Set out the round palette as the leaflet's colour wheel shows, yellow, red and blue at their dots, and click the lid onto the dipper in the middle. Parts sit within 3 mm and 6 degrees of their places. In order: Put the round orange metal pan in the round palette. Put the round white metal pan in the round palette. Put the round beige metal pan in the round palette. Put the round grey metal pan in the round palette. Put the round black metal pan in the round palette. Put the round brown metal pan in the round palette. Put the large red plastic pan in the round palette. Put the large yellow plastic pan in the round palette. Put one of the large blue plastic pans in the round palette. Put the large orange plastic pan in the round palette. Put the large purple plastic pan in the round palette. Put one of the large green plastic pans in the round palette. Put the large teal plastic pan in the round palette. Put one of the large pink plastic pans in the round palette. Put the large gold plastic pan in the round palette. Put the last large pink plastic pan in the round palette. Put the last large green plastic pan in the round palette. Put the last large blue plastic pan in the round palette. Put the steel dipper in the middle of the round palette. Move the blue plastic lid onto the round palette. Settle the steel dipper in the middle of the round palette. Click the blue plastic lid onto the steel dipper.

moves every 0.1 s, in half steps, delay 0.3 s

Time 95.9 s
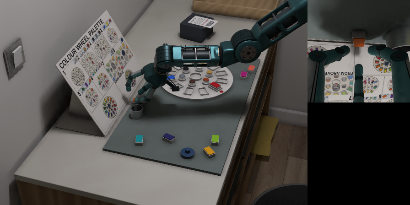C536 R477767637437576512446468422042t500471653i526515652m474515652e570710620

R500510500
hold
R500502500
hold
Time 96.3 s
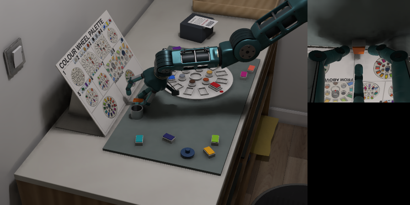C536 R477771637437576512446468422042t500471653i526515652m474515652e569709620

hold
Rt500504500i498499500m502499500
Rt500506500i493496500m507496500
Rt500506499i491495500m509495500
Rt500506500i496498500m504497500
